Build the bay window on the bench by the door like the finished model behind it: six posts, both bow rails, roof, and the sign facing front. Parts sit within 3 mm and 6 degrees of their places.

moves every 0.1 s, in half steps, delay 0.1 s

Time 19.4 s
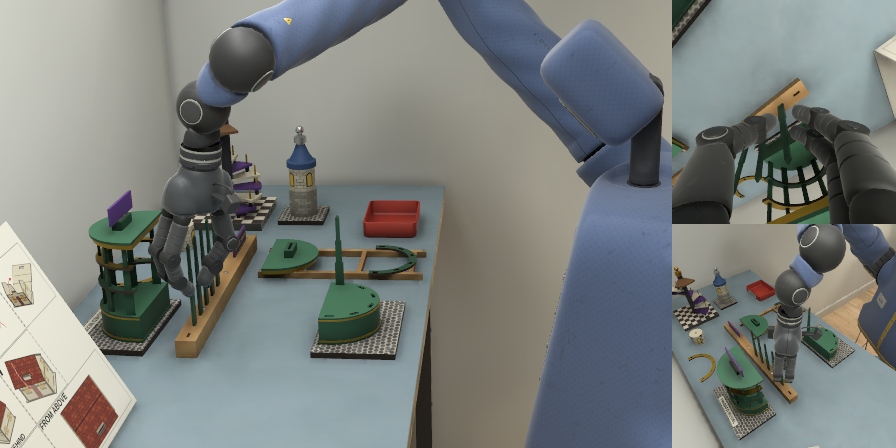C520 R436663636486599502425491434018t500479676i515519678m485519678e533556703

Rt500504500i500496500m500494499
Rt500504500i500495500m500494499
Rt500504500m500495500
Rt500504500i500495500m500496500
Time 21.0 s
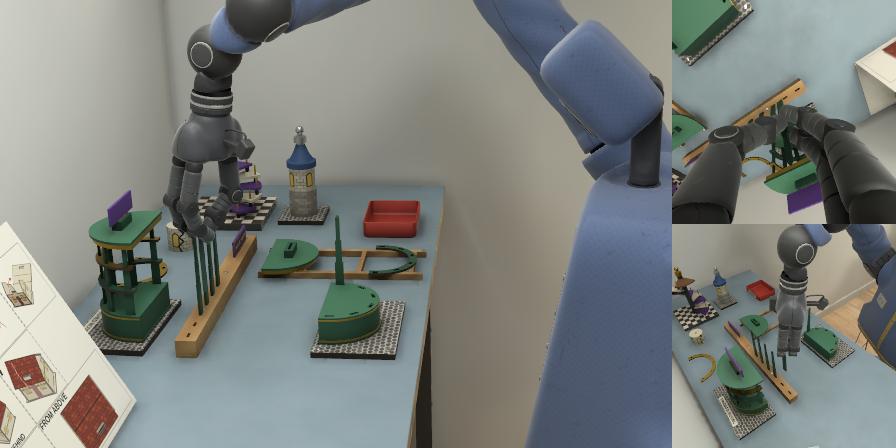C520 R443643638486599501432491427000t500493675i515503676m485507678e545546702

R586496519500464500500
R586500517500462500500
R584498518501462497500e563494555
R586498519501464497500e565494551
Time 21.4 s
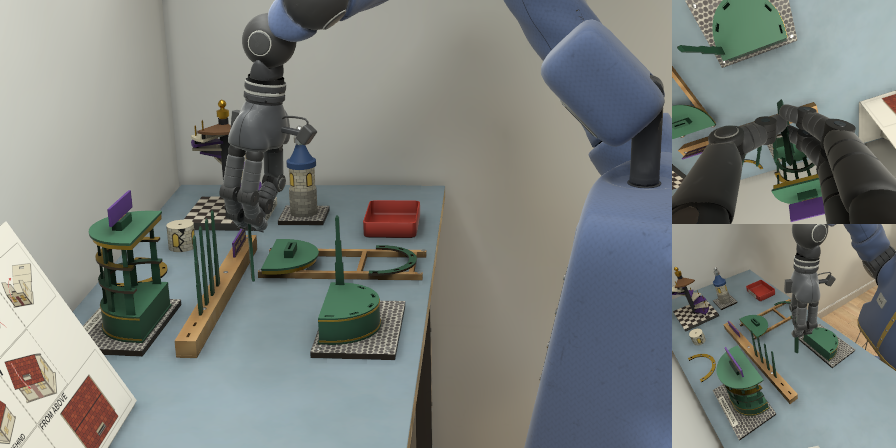C520 R461642643486599497455490411000t500493675i515503676m485507678e559544715

R587498518501464497500e565500554
R584498518499462498500e565504554
R584500518499462498500e567504550
R586500519501464497500
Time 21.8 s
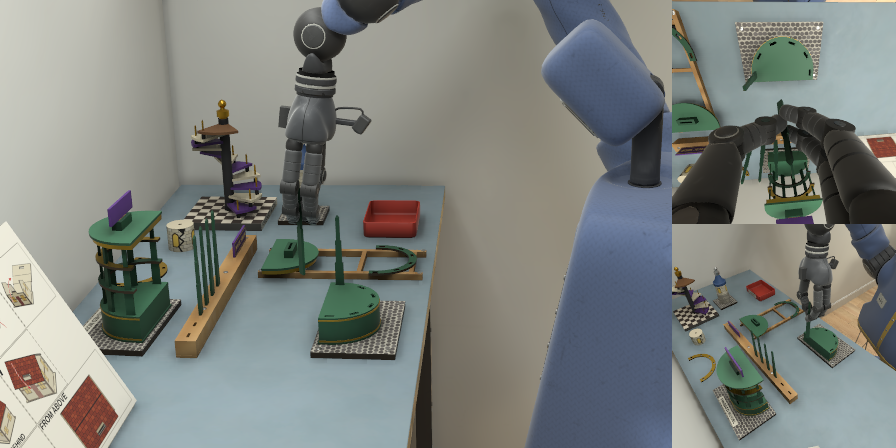C520 R480642647487599493482491402000t500493675i515503676m485507678e574543727

R582502517501466497500
R571510514499470498500
R550520511499478498500
R524528504501488497500m500484492
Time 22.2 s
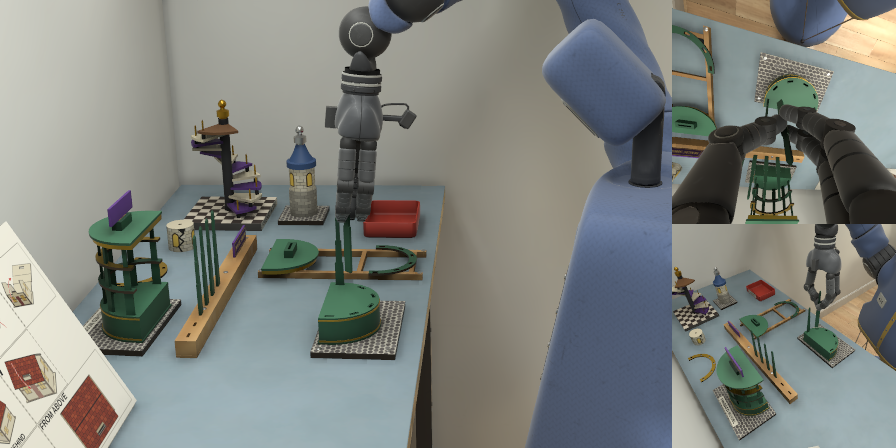C520 R497643652489599490506490401000t500493675i515503676m485507678e588545737

R508524497e497506507
hold
R502500496500500500500
hold
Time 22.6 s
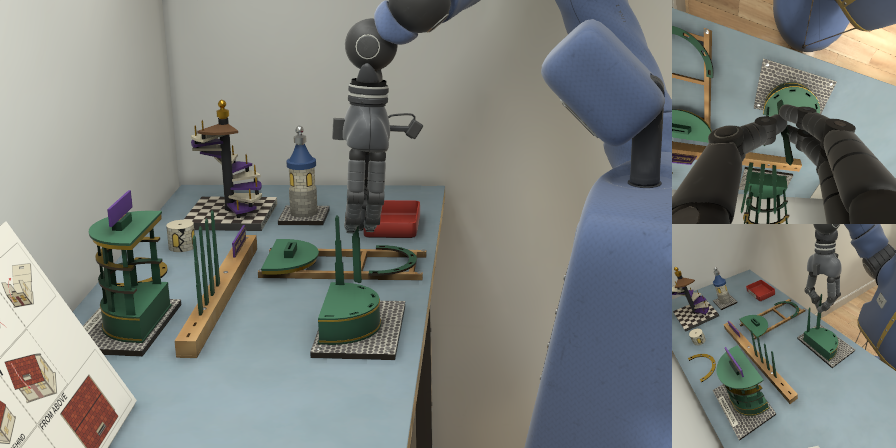C520 R499647652491599490509491401000t500493675i515503676m485507677e588546739

hold
hold
R504500502
R509504506
R509506506498502501500
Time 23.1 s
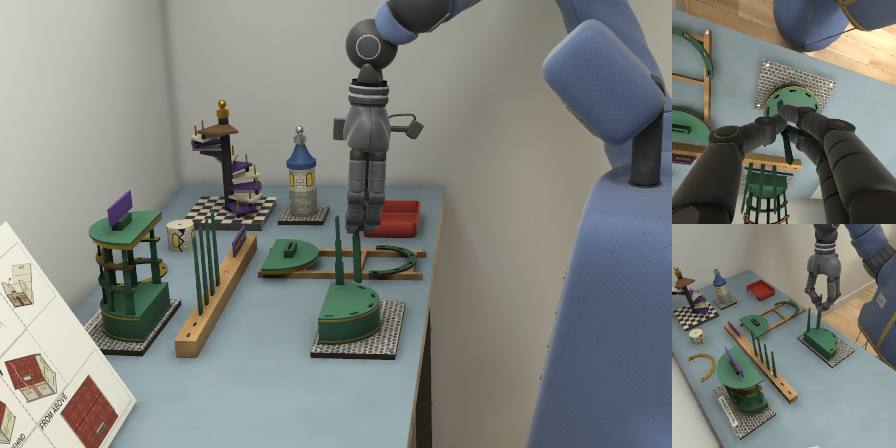C520 R499648652491599490509490401000t500493675i515503676m485507677e589547739

R506508506
R504510502
R501512497
R500512496
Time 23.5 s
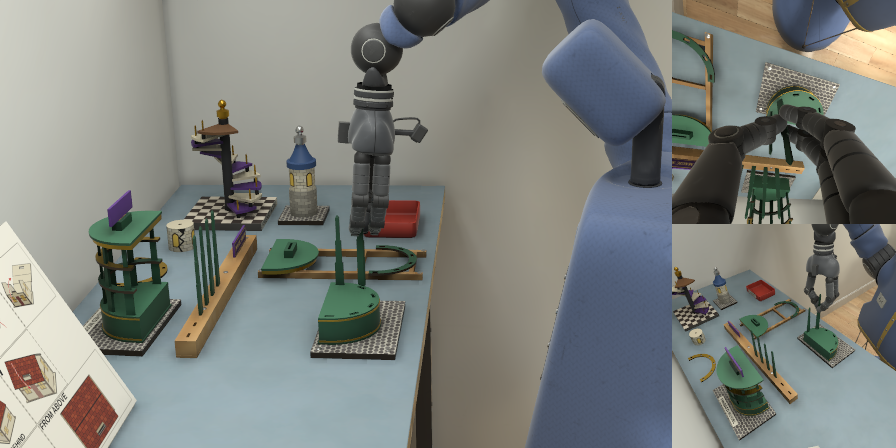C520 R500650654490599489508489401000t500493675i515503676m485507677e590549742

R501510497
R502506499
hold
hold
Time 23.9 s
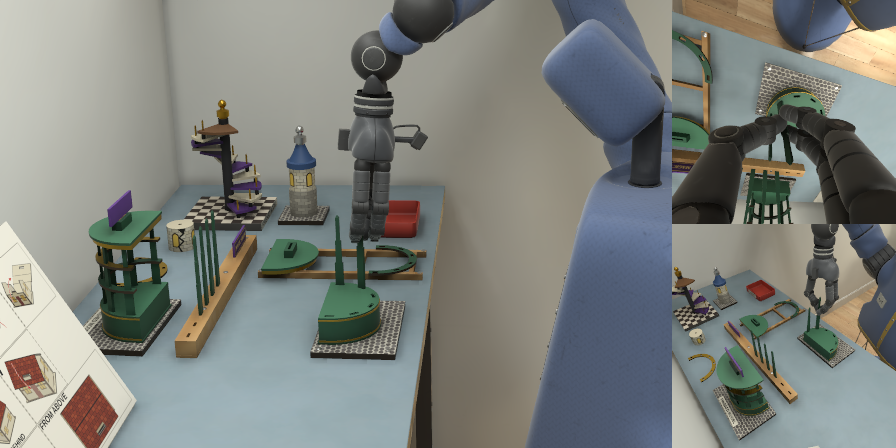C520 R500653654490599489508490401000t500493675i515503676m485507677e588550743

R500498496501500502500
hold
hold
hold
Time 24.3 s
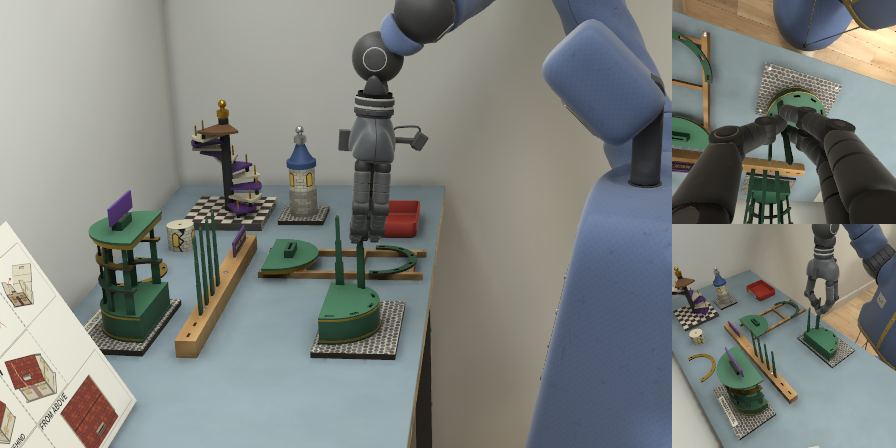C520 R500653654489599489509490401000t500493675i515503676m485507677e588549742

R501514497
R501530497
R498536497t500512494m500483491e483510506
R500530496502500499500
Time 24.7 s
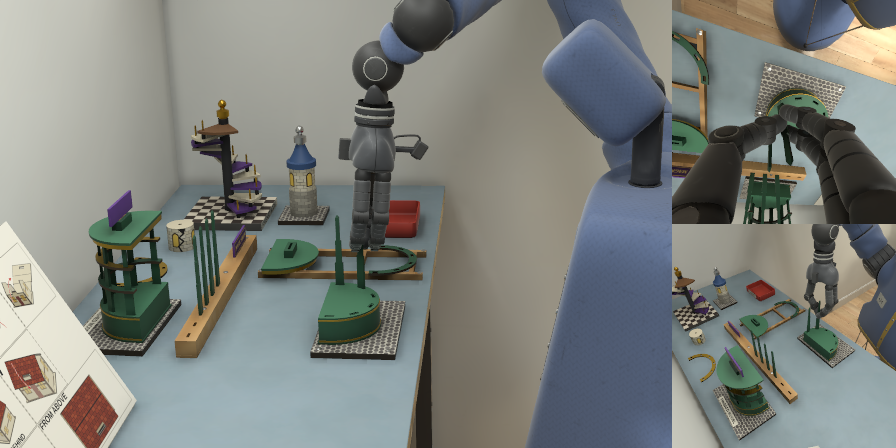C520 R500657654490599489509490401000t500493675i515503676m485507677e586551743

R502516496
hold
hold
hold
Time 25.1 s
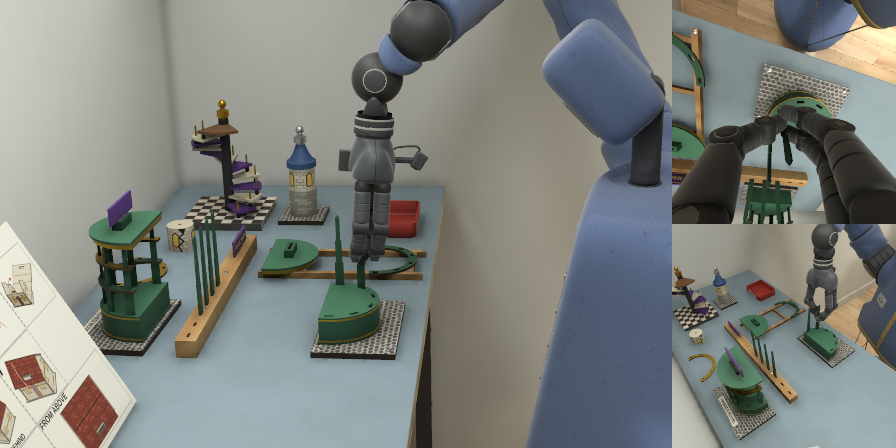C520 R500660654490599490508491401000t500493675i515503676m485506677e584551743

hold
Rt500506497i500496498m500491496
Rt500501500i500499500m500499500
Rt500499500i500502500m500501500
Rt500498500i500503500m500503500
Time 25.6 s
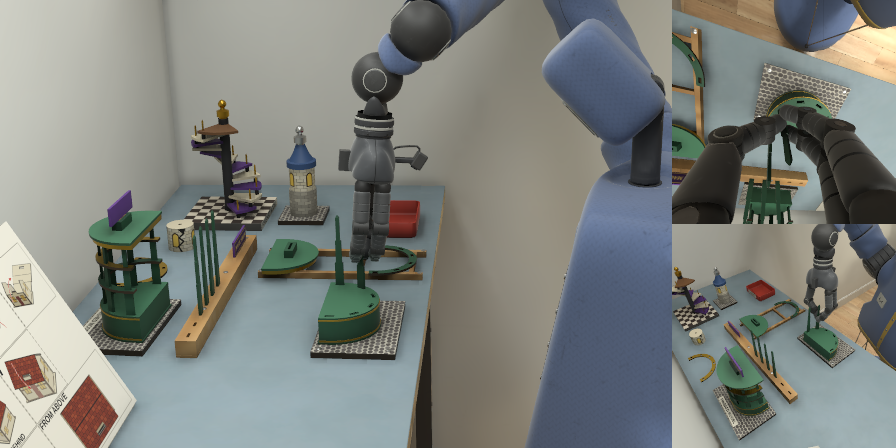C520 R500660654490599490508491401000t500491675i515504676m485508678e584551743

Rt500496500i500504500m500503500
Rt500491501i500510501m500509500
Rt500488501i500511502m500511500
Rt500492501i500510502m500508500
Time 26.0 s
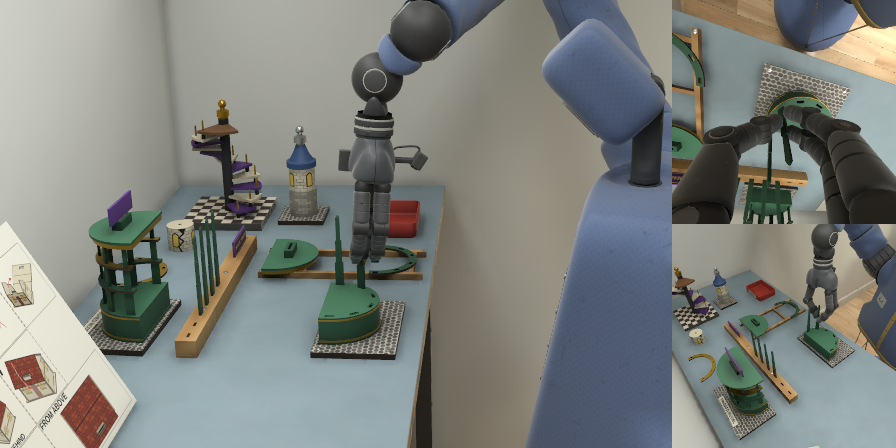C520 R500660654490599490508491401005t500485676i515511676m485514678e584551743

Ri500506501
hold
R501486497i500502500
R501466497
